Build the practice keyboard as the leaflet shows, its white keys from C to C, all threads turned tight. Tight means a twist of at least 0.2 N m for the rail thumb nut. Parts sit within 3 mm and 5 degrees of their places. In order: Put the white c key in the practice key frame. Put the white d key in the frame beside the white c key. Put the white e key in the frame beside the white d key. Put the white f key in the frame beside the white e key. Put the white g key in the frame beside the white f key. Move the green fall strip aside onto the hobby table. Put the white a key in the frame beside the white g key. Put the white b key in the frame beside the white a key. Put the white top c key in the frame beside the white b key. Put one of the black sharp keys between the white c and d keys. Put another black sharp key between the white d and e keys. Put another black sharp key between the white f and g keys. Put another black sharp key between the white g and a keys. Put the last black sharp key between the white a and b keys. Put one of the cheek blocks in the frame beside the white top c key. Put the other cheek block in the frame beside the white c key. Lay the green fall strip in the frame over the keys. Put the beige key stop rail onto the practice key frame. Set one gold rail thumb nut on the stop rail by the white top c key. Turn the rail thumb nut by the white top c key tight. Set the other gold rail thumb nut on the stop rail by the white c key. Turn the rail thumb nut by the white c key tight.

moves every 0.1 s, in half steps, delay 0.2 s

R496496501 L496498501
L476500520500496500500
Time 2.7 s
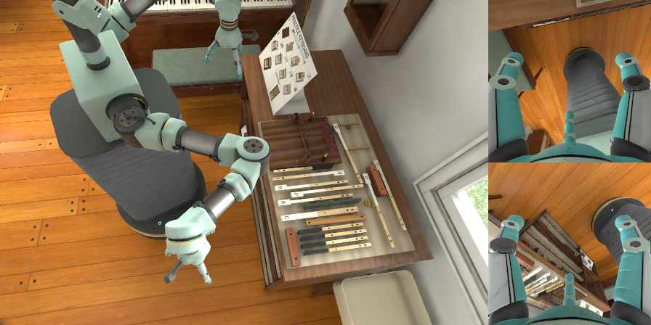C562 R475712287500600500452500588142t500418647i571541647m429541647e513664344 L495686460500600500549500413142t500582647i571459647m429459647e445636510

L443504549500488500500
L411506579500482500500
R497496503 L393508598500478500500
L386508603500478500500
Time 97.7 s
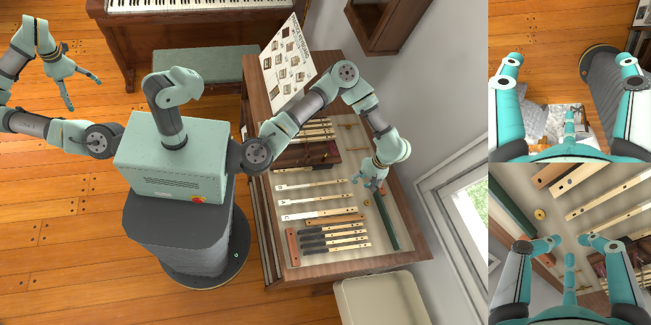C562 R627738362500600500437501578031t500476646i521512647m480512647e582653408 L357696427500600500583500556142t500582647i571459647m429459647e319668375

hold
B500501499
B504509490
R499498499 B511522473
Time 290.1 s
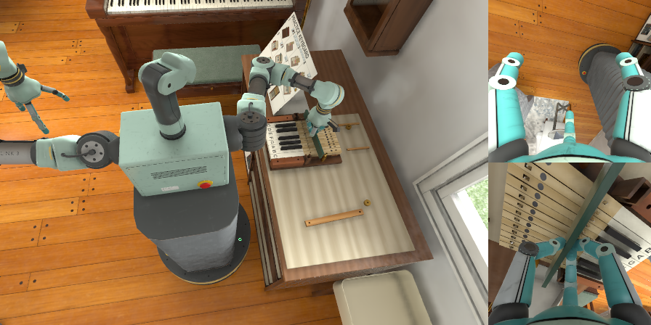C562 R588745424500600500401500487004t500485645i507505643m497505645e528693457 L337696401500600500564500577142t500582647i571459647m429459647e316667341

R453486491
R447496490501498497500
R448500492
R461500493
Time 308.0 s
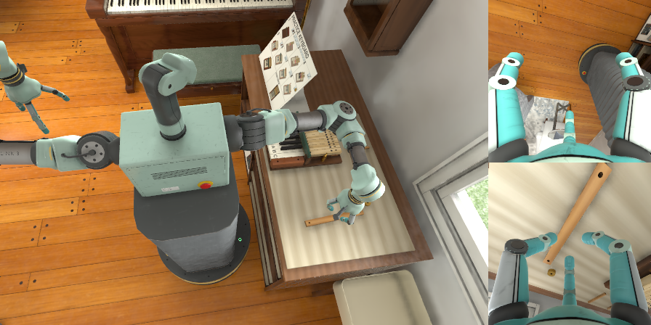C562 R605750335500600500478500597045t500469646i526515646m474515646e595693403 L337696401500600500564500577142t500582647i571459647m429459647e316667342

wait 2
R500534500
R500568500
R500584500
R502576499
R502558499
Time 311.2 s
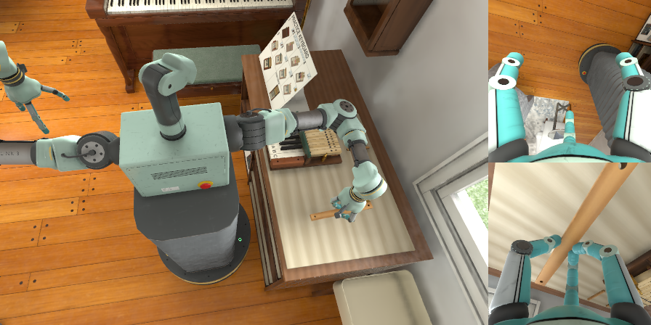C562 R605744335500600499478501597016t500477646i505511641m494511641e596691404 L337696401500600500564500577142t500582647i571459647m429459647e316667342

hold
hold
R499498498
hold
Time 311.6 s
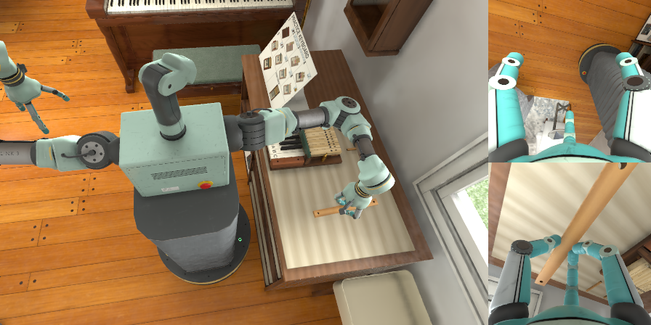C562 R605735335500600500478500597016t500477646i505511641m494511641e597687403 L337696401500600500564500577142t500582647i571459647m429459647e316667342

R496498521500490500500i489480488m511480488
R492498561500470500500
R488498601499450498500
R486498628497436499500e427530614
R485498638497432499500
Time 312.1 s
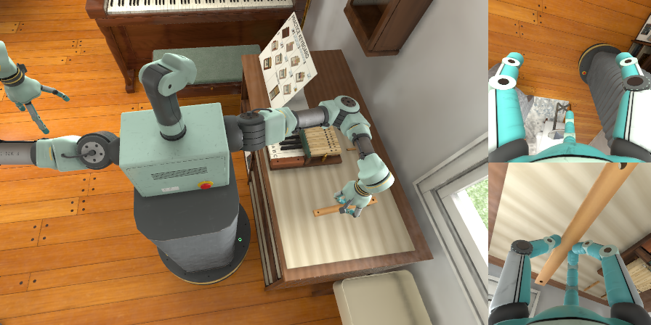C562 R605735338500600500473500596016t500477646i505510641m494510641e596688406 L337696401500600500564500577142t500582647i571459647m429459647e316667342

R483498639499432498500i490479488m510479488
R482498637499434498500
R482498637500434500500 L500498496
R483498639500434500500t500529484i491479489m509479489
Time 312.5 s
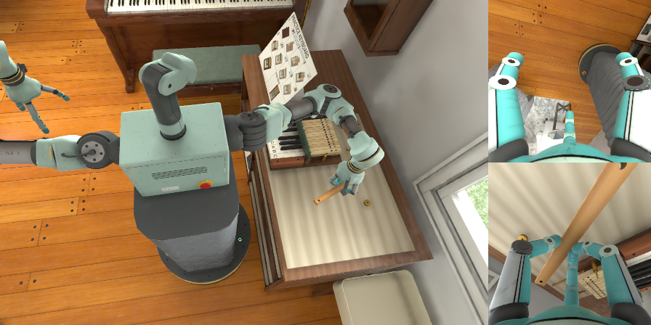C562 R603735358501600498442502582016t500477646i505510641m494510641e584692424 L337696401500600500564500577142t500582647i571459647m429459647e316667342

R483498639499434498500
R483498639501434497500e379504582
R483498639501432497500e379506571
R483498639501432497500
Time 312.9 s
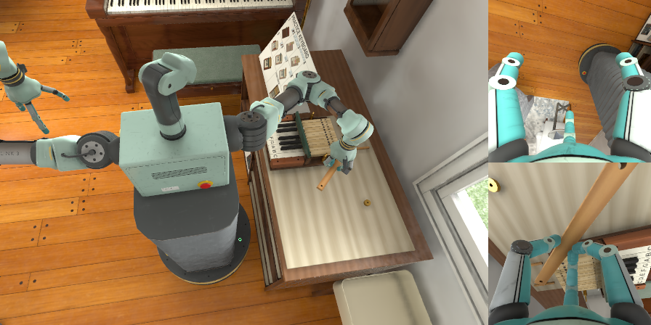C562 R600736382502600497415503553016t500476646i505510641m494510641e562692444 L337696401500600500564500577142t500582647i571459647m429459647e316667341

R483498639501432497500
R483500639501432497500i493479489m508479489
R483502639499432498500
R486516620500440500500
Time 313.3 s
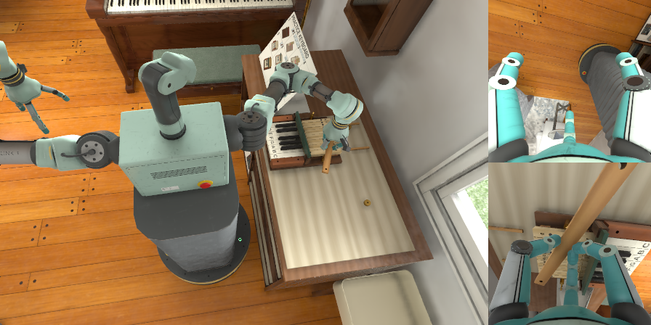C562 R598736402504600498403505523016t500476646i505510641m494510641e549693451 L337696401500600500564500577142t500582647i571459647m429459647e316667341

R488538589502456499500m507479490
R493548551502474499500
R497538523
Rt500530483i494478490m506478490
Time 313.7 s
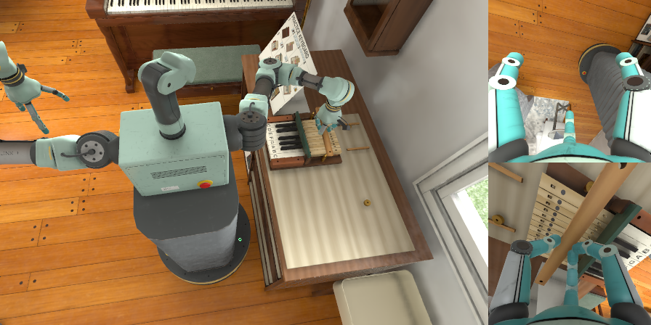C562 R596738421505600499401505490016t500476646i505510641m494510641e534694456 L337696401500600500564500577142t500582647i571459647m429459647e316667341

hold
hold
hold
hold
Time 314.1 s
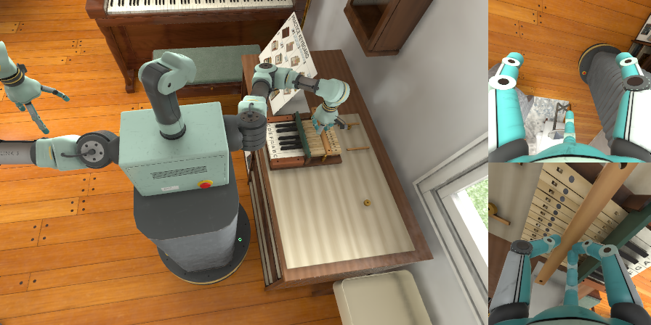C562 R595742425506600500401506485016t500476646i506510641m494510641e532699455 L337696401500600500564500577142t500582647i571459647m429459647e316667341

Ri495478490m505478490
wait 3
Ri496478491m504478491
R502496499
hold
hold
R502500499
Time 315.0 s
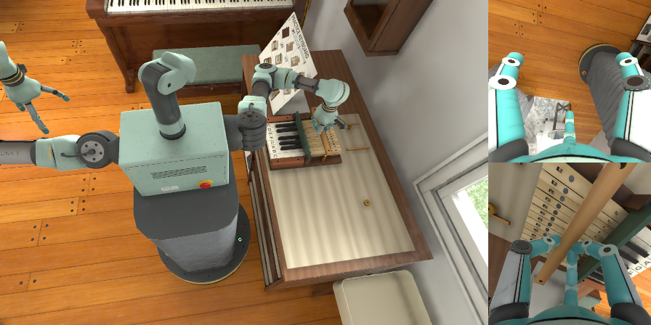C562 R595742425506600500401506485015t500476646i506509641m493509641e532699455 L337696401500600500564500577142t500582647i571459647m429459647e316667341

R501502497501500502500
R501504497
R501506497
R501510497
R501514497
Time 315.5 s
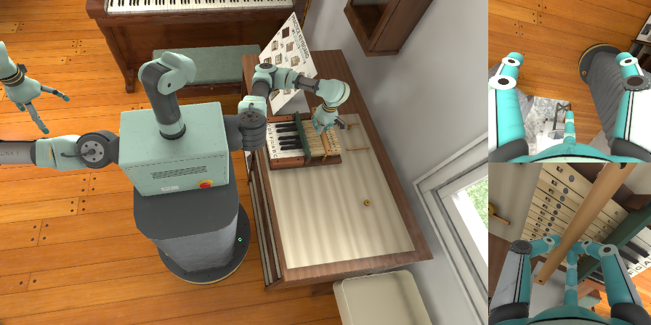C562 R595743425506600500401506485015t500476646i506509641m493509641e532699455 L337696401500600500564500577142t500582647i571459647m429459647e316667341

R501522497
R502526499
R502530499
R502532499
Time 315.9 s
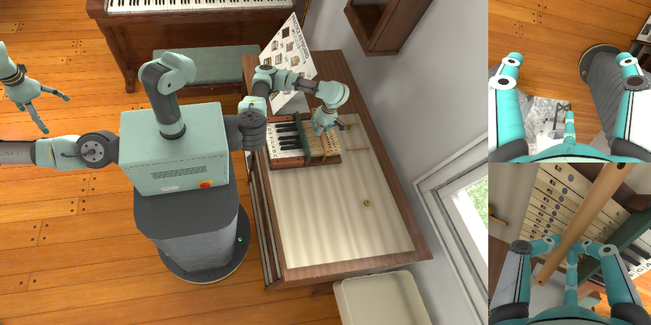C562 R595745424505600500401505485015t500476646i506509641m493509641e532701454 L337696401500600500564500577142t500582647i571459647m429459647e316667341

R500526500
hold
Rt500529485i484485485m517485485
hold
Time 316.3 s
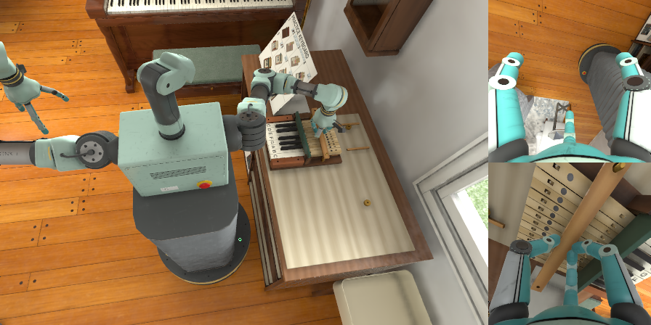C562 R595748424506600501401506485015t500475646i506509641m493509641e531704453 L337696401501600500564500577142t500582647i571459647m429459647e316667341

hold
hold
Rm515485487
hold
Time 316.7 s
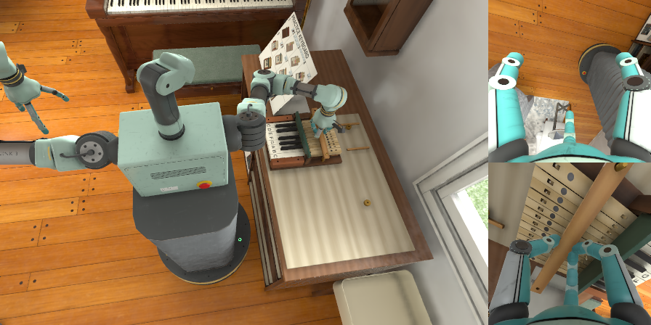C562 R595749424506600501401506485015t500476646i505510640m495510640e531705453 L337696401500600500564500577142t500582647i571459647m429459647e316667341

hold
R500508500
R500502500
R500496500
R500490500
hold
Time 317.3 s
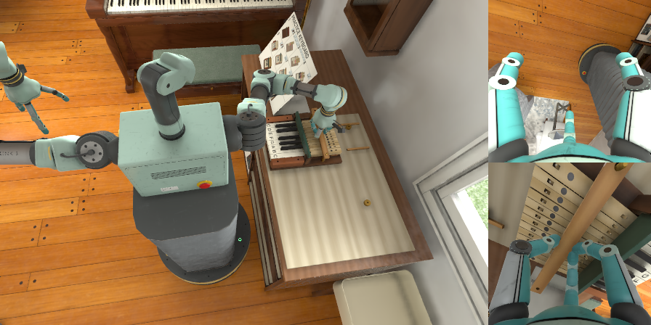C562 R595748424506600500401506485015t500476646i505510640m495510640e531705453 L337696401500600500564500577142t500582647i571459647m429459647e316667341

Rt500528486
hold
hold
hold
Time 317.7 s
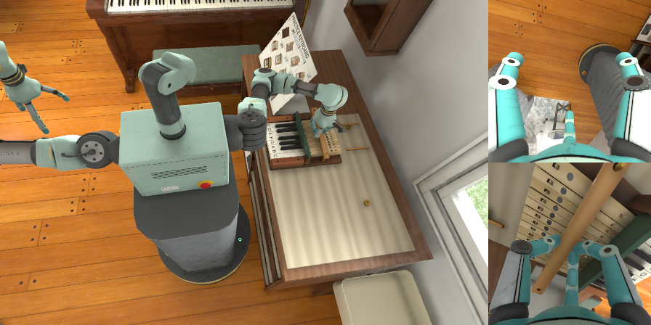C562 R595748424505600500401505485016t500476646i505510641m495510640e531704453 L337696401500600500564500577142t500582647i571459647m429459647e316667341

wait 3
R503496501
hold
hold
R503500501
R503502501
R501504502
R500506500
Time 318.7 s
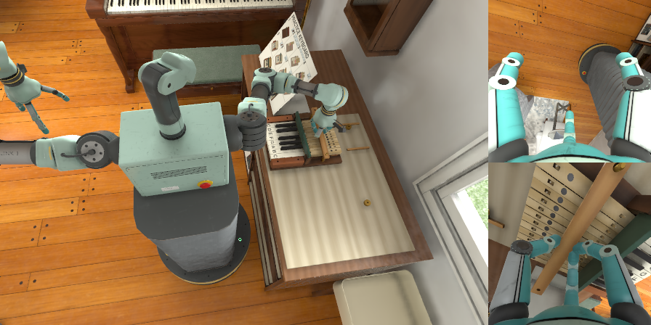C562 R595748424505600500401505485016t500477646i505511641m495511640e531703453 L337696401500600500564500577142t500582647i571459647m429459647e316667341

R500504500
hold
hold
hold
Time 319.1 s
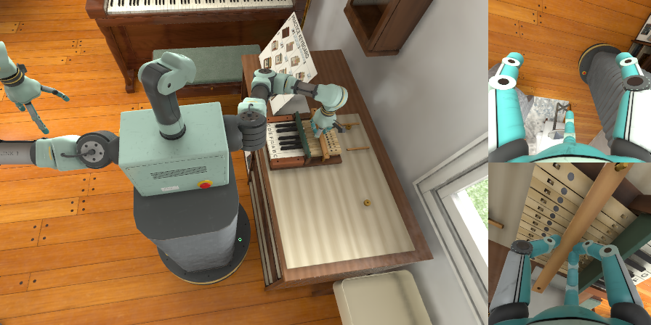C562 R595749424505600500401505485016t500477646i505511641m495511640e531704453 L337696401500600500564500577142t500582647i571459647m429459647e316667341

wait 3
R502504499e501512495
R502510499
R502514499
R502516499
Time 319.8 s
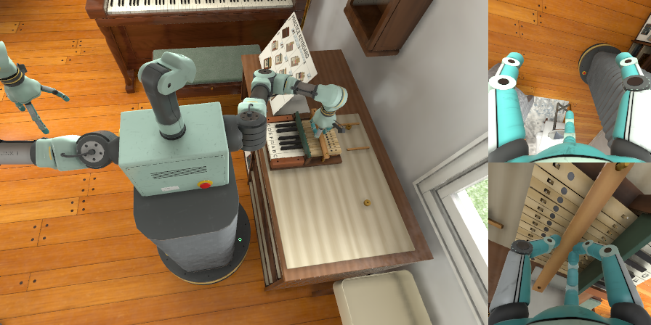C562 R595749424505600500401505485016t500477646i505511641m495511640e531705453 L337696401500600500564500577142t500582647i571459647m429459647e316667341

hold
hold
hold
hold
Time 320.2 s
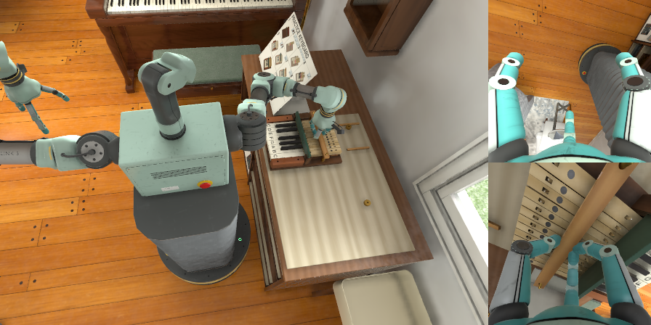C562 R595751425505600500401505485016t500477646i505511641m495511640e531708452 L337696401500600500564500577142t500582647i571459647m429459647e316667341

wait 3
Rt500515494i491491494m508491494
Rt500501500i499500500m501500500
Rt500499500i501501500m499501500
Rt500498500i503501500m498501500
Rt500497500i503501500m498501500
Rt500494500i510503502m491503502
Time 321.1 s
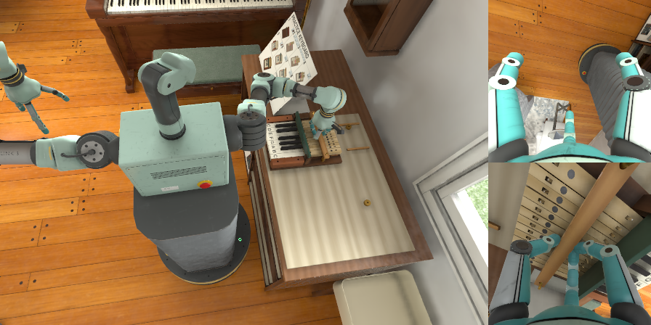C562 R596751425505600500401505485020t500475646i507512642m493512641e531708452 L337696401500600500564500577142t500582647i571459647m429459647e316667341

Ri515505504m485504504
Rt500498500i514502504m485502504
Ri510500503
Rm495500501
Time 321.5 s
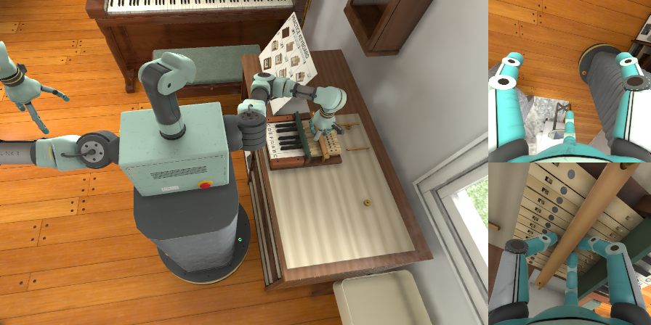C562 R596752425505600500401505485036t500469646i518516644m482515644e531708451 L337696401500600500564500577142t500582647i571459647m429459647e316667341

Ri503500501m497500501
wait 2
R505458492t500502500i498498500m501499500
R512422481t500506498i492495497m507495497
R531414451501492502500t500502499i497498499m502498499
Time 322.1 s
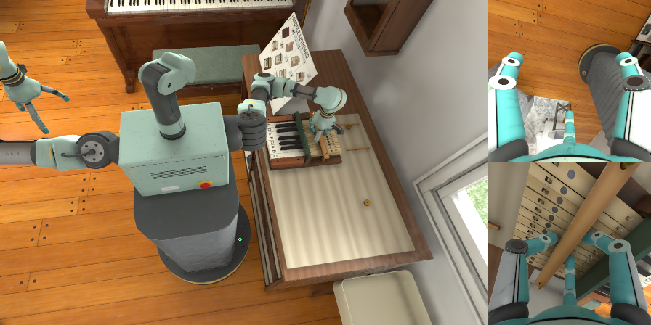C562 R596752425505600500401505485044t500469646i526515647m474515646e531708451 L337696401500600500564500577142t500582647i571459647m429459647e316667341

R550436421499484503500t500506498i492495497m508495497
R567466394499476503500t500500501i500500501m500500501
R576486382499474503500t500503500i496498499m504498500
R578494378499474503500t500497501i506503502m495503502
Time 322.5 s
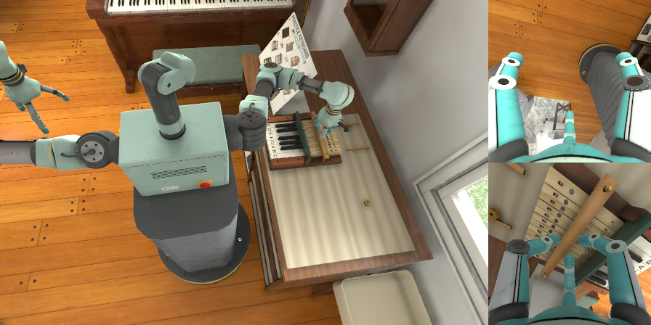C562 R599741419505600501402505482033t500474645i520512645m479512645e538696454 L337696401500600500564500577142t500582647i571459647m429459647e316667341

R578498378499474503500t500497501e626476438
R578502378499474503500
R575508377499474503500
R576518379498474501500
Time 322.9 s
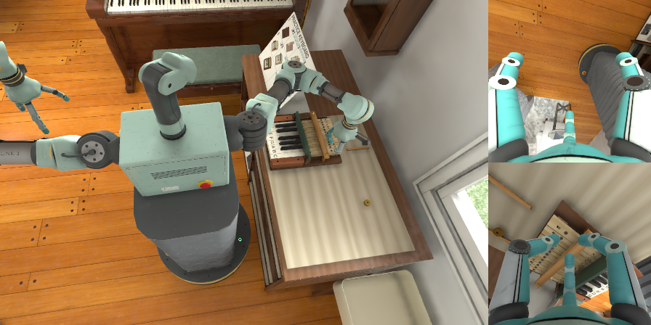C562 R611739401503600501405503469036t500473646i522512646m478512646e558689447 L337696401500600500564500577142t500582647i571459647m429459647e316667341

R575528380498474501500
R575536380498476501500
R574540383500476500500
R574542383500476500500e580506393
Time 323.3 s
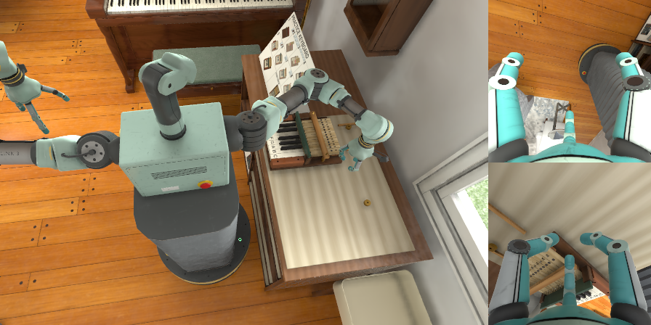C562 R622742382501600501411501455040t500472646i524514646m476514646e576687434 L337696401500600500564500577142t500582647i571459647m429459647e316667341

R573540386500476500500e574502390
R568538391497476499500
R560534403497480499500
R546526425497484499500
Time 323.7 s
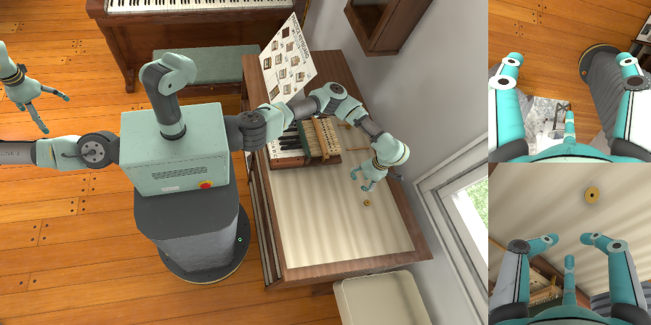C562 R634749364500600501417500444040t500472646i524514646m476514646e590687417 L337696401500600500564500577142t500582647i571459647m429459647e316667341

R532516448499490498500
R517508471
hold
R503500493500498500500
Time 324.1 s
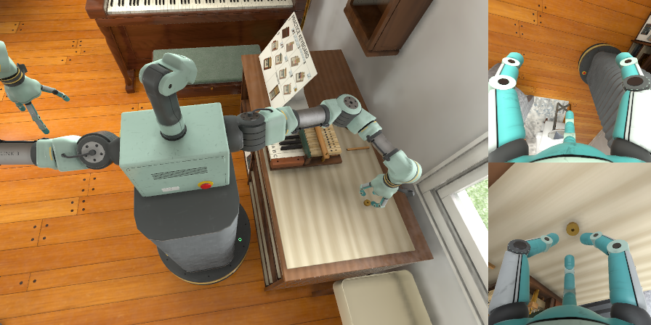C562 R642754351499600500423499436040t500472646i524514646m476514646e597685403 L338696401500600500564500577142t500582647i571459647m429459647e316667341

hold
hold
hold
hold
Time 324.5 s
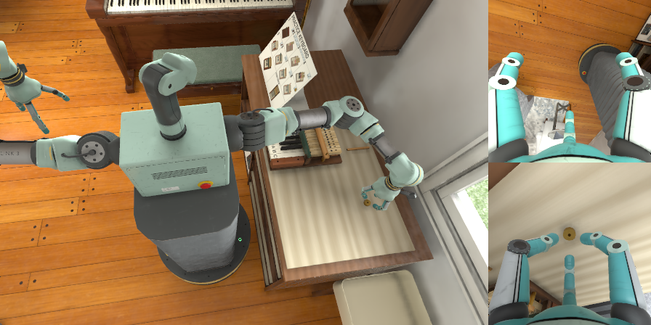C562 R643754349500600500424500435040t500472646i524514646m476514646e598685401 L337696401500600500564500577142t500582647i571459647m429459647e316667342

hold
hold
R497498499
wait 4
Re499492503
Re503476501
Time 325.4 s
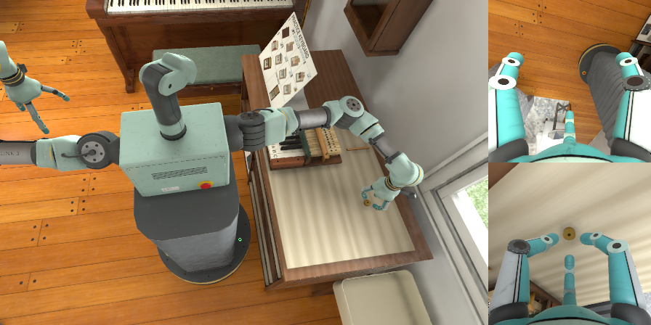C562 R643754349500600500424500435040t500472646i524514646m476514646e598685401 L337696401500600500564500577142t500582647i571459647m429459647e316667342

Re507466496
Re505460497
Re506464494
Re504462495
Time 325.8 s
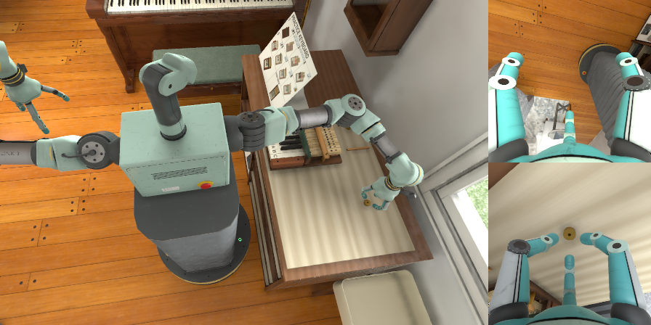C562 R643754350500600500424500435040t500472646i524514646m476514646e599681401 L337696401500600500564500577142t500582647i571459647m429459647e316667342

Re506466491
Re506466491
Re506470491
Re505470492
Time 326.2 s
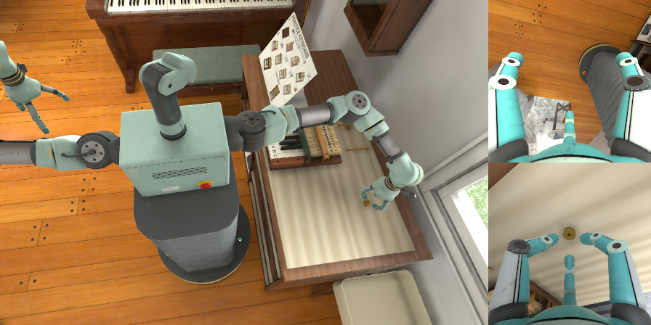C562 R643754350500600500424500435040t500472646i524514646m476514646e599676400 L337696401500600500564500577142t500582647i571459647m429459647e316667341

Re503468493
Re504470491 Le500498500
Re502468492
Re502470487
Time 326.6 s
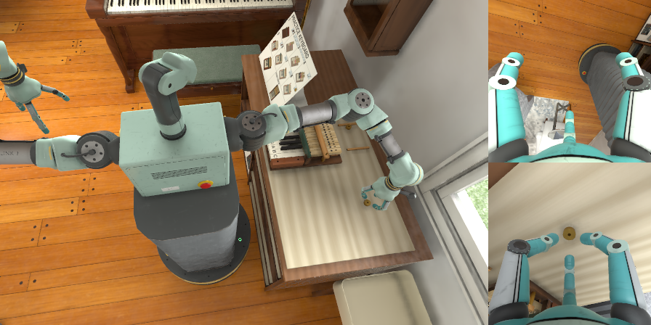C562 R643754349500600500424500435040t500472646i524514646m476514646e600672399 L337696401500600500564500577142t500582647i571459647m429459647e316667341

Re502470487
hold
Re502474487
Re502476487
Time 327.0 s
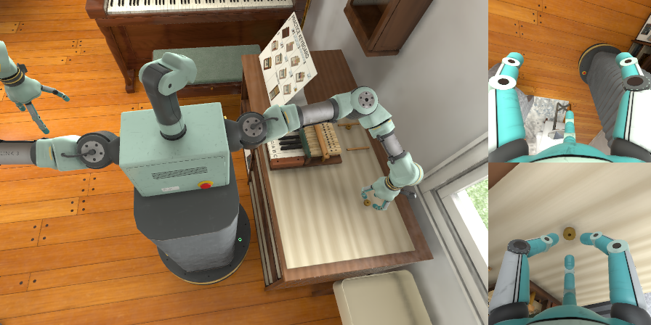C562 R643754350500600500424500435040t500472646i524514646m476514646e600667397 L337696401500600500564500577142t500582647i571459647m429459647e316667341

Re503470482
hold
Re501474486
hold
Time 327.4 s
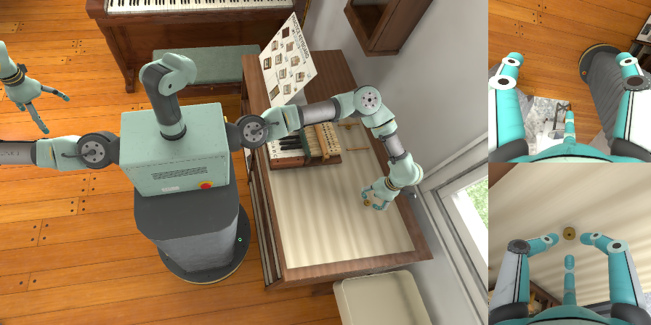C562 R643754349500600500424500435040t500472646i524514646m476514646e601663395 L337696401500600500564500577142t500582647i571459647m429459647e316667342

hold
hold
hold
hold
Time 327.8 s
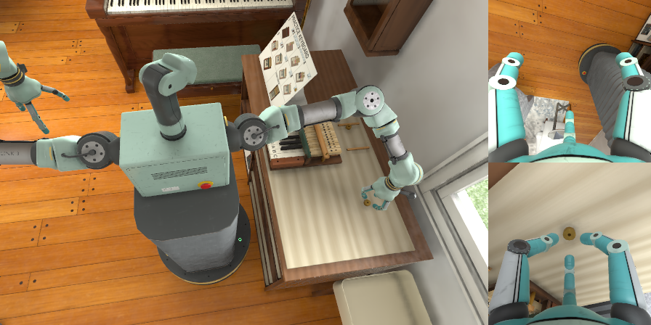C562 R643754350500600500424500435040t500472646i524514646m476514646e601660393 L337696401500600500564500577142t500582647i571459647m429459647e316667342

R499510498
R502522499
R502540499
R502550499501500497500
R499550498
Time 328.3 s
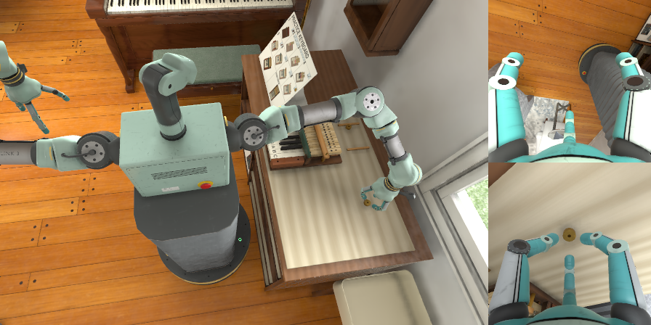C562 R643756350500600500424500435040t500472646i524514646m476514646e601661392 L337696401500600500564500577142t500582647i571459647m429459647e316667342

R499542498
R499526498
R499514498500500500500
hold
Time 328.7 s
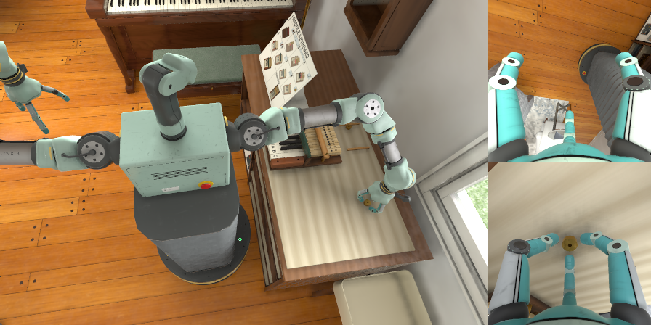C562 R643764350500600500424500435040t500472646i524514646m476514646e602664390 L338696401500600500564500577142t500582647i571459647m429459647e316667342

hold
hold
Rt500504500i497498500m503499500
Rt500512500i490495500m509495500
Ri490495500m509495500
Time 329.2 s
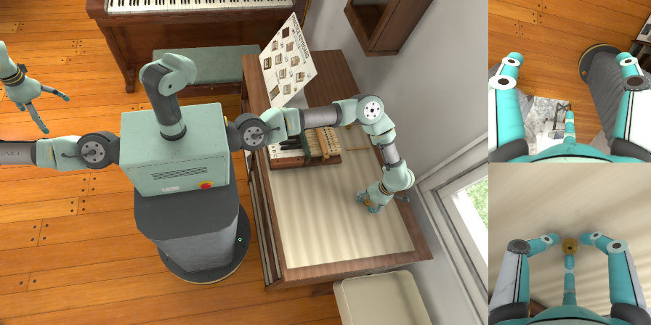C562 R643765350500600500424500435040t500472646i524514646m476514646e602665389 L337696401500600500564500577142t500582647i571459647m429459647e316667342

Rt500503499i495498499m504498499
Rt500510495i486492492m514492493
Rt500518490i476486484m524486485
R499496498t500522487i473484481m527485481
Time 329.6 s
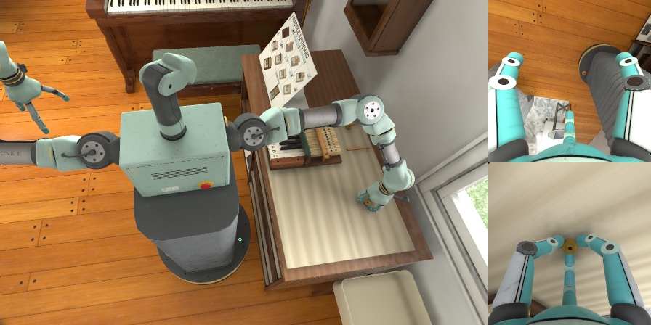C562 R643765350500600500424500435024t500481646i517510647m482510646e602665389 L337696401500600500564500577142t500582647i571459647m429459647e316667342

R499490498t500523487i473484481m528485480
R499478498i473484480m529485480
R499448498t500523487i472483479m529484479
R499418498t500523486
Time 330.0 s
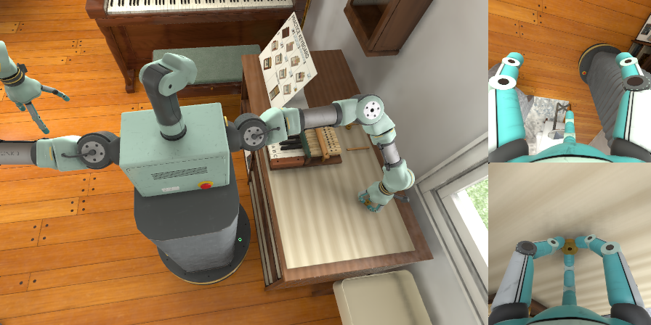C562 R643765350500600500424500435020t500483645i515509645m483509645e602665389 L337696401500600500564500577142t500582647i571459647m429459647e316667342

R498394497
R499382498
R498378497i472482479m530484479
R499382498
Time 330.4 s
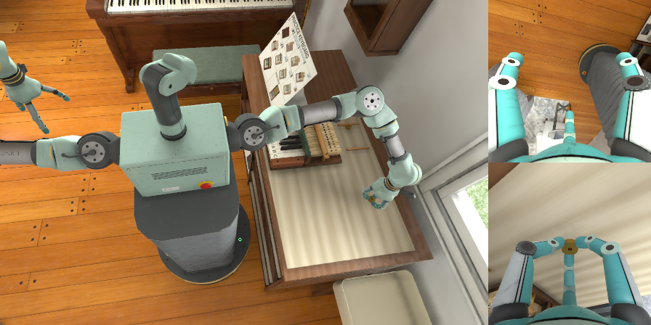C562 R643753350501600500424500435020t500483645i515510645m483509645e601661393 L337696401500600500564500577142t500582647i571459647m429459647e316667342

R499412498
hold
hold
hold
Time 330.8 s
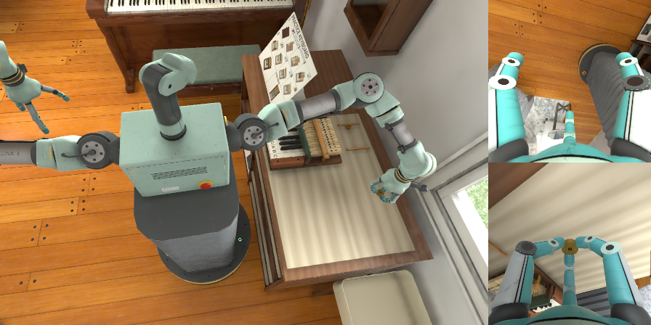C562 R643737350501600500424500435020t500483645i515510645m484509645e599654398 L337696401500600500564500577142t500582647i571459647m429459647e316667342

hold
Ri472481479m530484478
R495498503500498500500
R473498528500490500500
R448498557500482500500
